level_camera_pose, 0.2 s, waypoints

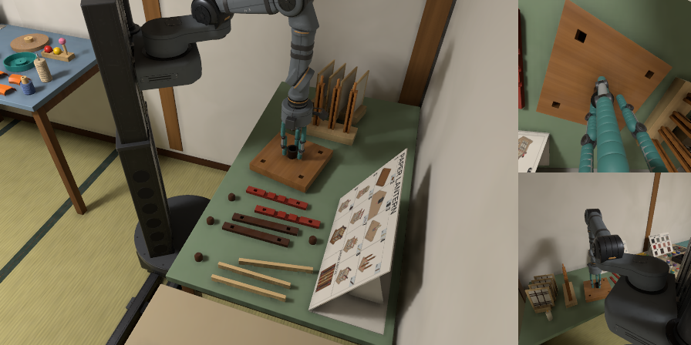R 126 941 1109, 0 100 1, -62 -1 79, 49. Base. Camera 999, 0 69 73, 100 0 0
R531735527500600501438499579049 B500500500

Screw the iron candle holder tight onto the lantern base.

R532735527500600500408500539049
